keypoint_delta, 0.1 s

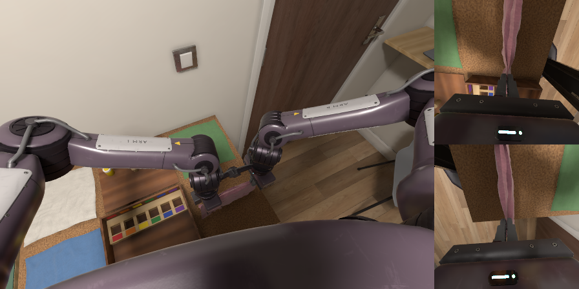R 130 663 270, 0 100 1, -43 -1 90, 2. L -30 663 198, 0 100 0, 44 0 -90, 3. Base. Camera 799, 0 84 54, 100 0 0

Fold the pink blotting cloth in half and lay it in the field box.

R502475497503500496499500505 L502475496498499504501500495 B500500500
